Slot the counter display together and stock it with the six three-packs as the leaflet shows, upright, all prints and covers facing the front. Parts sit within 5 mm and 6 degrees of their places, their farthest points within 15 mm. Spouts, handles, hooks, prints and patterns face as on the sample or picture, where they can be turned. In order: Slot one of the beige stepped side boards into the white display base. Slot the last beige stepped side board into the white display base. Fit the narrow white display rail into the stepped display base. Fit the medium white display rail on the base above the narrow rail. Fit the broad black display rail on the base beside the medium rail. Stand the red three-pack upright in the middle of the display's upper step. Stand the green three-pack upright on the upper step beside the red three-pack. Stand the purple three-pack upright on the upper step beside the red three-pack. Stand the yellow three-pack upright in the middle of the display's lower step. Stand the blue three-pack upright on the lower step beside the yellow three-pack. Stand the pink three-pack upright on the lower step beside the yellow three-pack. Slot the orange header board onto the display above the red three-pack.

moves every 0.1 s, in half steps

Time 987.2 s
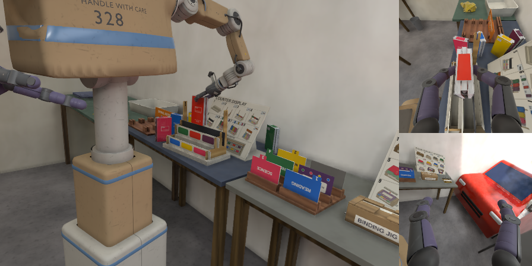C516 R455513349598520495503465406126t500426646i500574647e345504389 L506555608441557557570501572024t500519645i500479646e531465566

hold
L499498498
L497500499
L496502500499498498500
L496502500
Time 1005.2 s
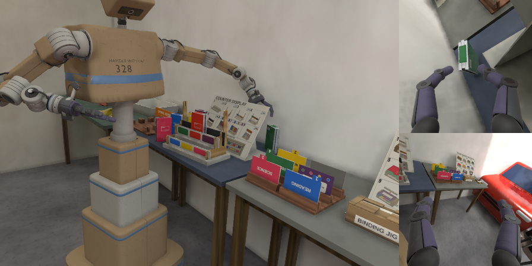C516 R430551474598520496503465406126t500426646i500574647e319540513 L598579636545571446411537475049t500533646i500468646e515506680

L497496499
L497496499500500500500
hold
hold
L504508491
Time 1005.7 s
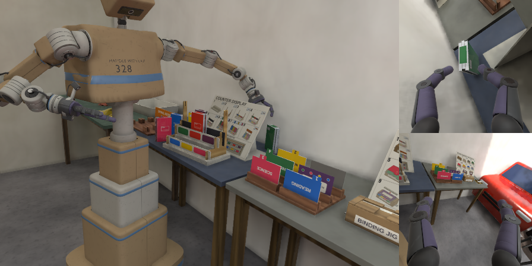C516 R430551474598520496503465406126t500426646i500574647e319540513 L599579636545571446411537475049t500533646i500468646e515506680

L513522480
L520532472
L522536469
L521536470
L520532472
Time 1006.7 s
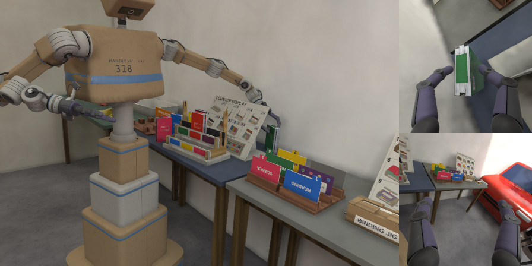C516 R430551474598520496503465406126t500426646i500574647e319540513 L607593625545571445411537475049t500533646i500468646e523518662

Lt500495500i500505500
hold
Lt500495500
Lt500495500i500505500
Lt500495500i500505500
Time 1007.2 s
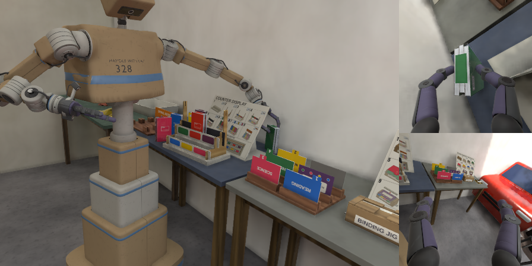C516 R430551474598520496503465406126t500426646i500574647e319540513 L607593625545571446411537475038t500527646i500473646e523518662

Lt500495500
Lt500495500i500505500
Lt500498500i500501500
Lt500486495i500520493
Lt500474488i500537482
Lt500466482i500547471
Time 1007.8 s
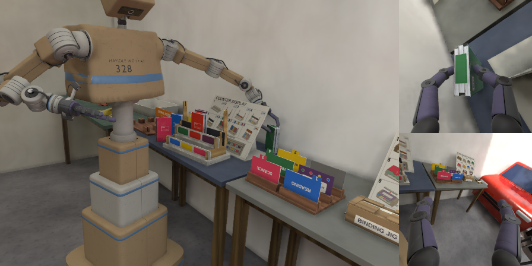C516 R430551474598520496503465406126t500426646i500574647e319540513 L607594625545571446411537475028t500522646i500477646e523518662

hold
L497496499502500499500t500467482i500546472
hold
hold
L498482501
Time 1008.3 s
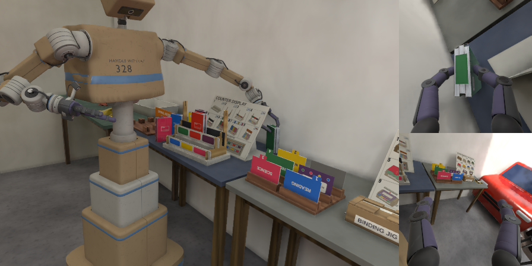C516 R430551474598520496503465406126t500426646i500574647e319540513 L607594625545571446411537475026t500521645i500478645e523517662

L498470501
L498464501
L496466500
L496476500
hold
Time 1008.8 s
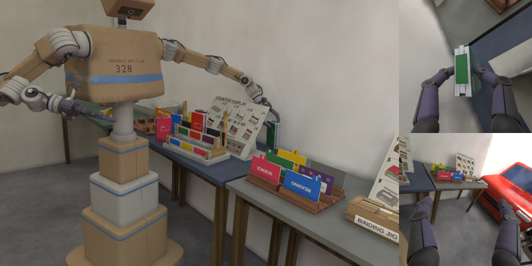C516 R430551474598520496503465406126t500426646i500574647e319540513 L607587625545571446411537475026t500521645i500479645e523514666

hold
hold
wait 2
L497494499
hold
L497494499
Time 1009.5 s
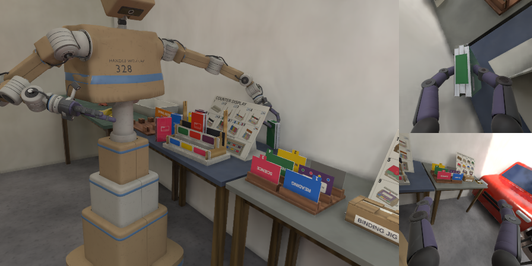C516 R430551474598520496503465406126t500426646i500574647e319540513 L607587625545571446411537475026t500521645i500479645e523514665

hold
hold
L500470496499504498500
L502444490498508496500
L502418481497512495500
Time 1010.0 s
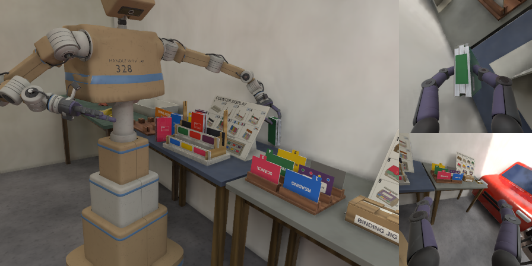C516 R430551474598520496503465406126t500426646i500574647e319540513 L608580623544570444410539478026t500521645i500479645e523511666

L502402472499516494500
L499394467498520492500e509450500
L495390458496522493500
L487398451496522493500
L480402443496522493500
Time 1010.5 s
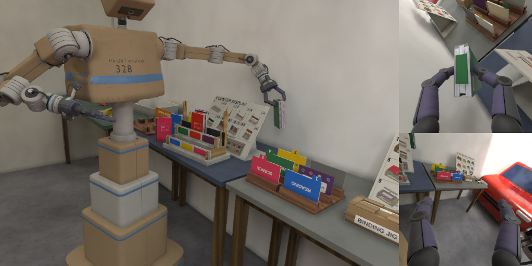C516 R430551474598520496503465406126t500426646i500574647e319540513 L607554613538566435411545494026t500521645i500479645e525500667

L472410436496524493500
L465418430497526495500
L456428426497528495500
L448438423497530495500
L436450425501534497500
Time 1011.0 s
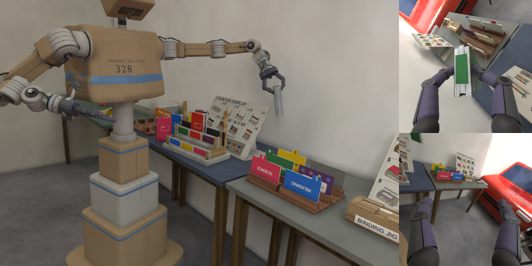C516 R430551474598520496503465406126t500426646i500574647e319540513 L596535593523563426414549515026t500521645i500479645e526493663

L420462430502538499500
L408474441503540501500e503482492
L403484453504538504500
L401492462505538506500
L400498470504540504500
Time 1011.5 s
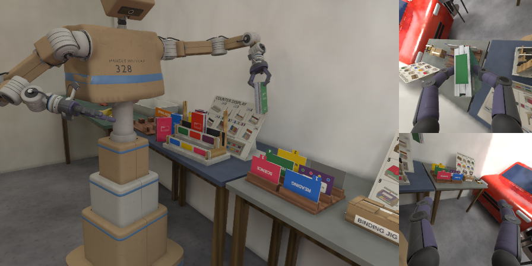C516 R430551474598520496503465406126t500426646i500574647e319540513 L572531580496566425424546545026t500521645i500479645e527489660

L398502475506540504500
L398504479506540504500
L397506487504540504500
L399510490505540506500
L403510495504540507500
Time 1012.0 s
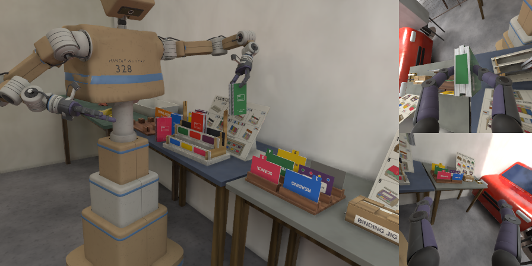C516 R430551474598520496503465406126t500426646i500574647e319540513 L545533575468569436443541572026t500521645i500479645e528488659

L404512496503540505500e503496487
L405514503503540505500
L411514509504538504500
L411518515503540505500e504494489
L414520521503540505500e504490494
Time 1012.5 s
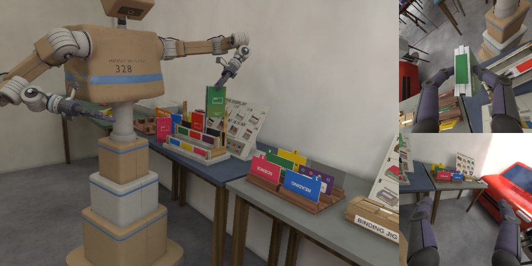C516 R430551473598520496503465406126t500426646i500574647e319540513 L521538578445569453471537588026t500521645i500479645e528488657

L416520529503540505500e504500491
L419522534503540505500e505508488
L422522537501540506500e504500489
L427524541503538505500e502492490
L430524544502538504500e504496489
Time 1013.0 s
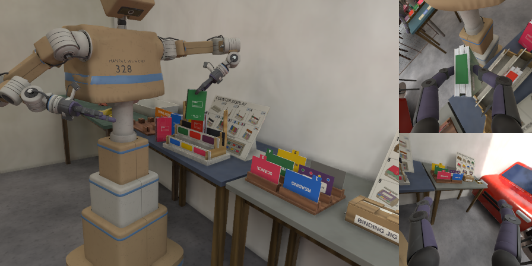C516 R430551473598520496503465406126t500426646i500574647e319540513 L500545587430567477502534594026t500521645i500479645e529488656

L431526550501540506500e504502487
L437524554501540506500
L444522557500538504500
L450522565499540503500e502492490
L456520569501540502500e503486487
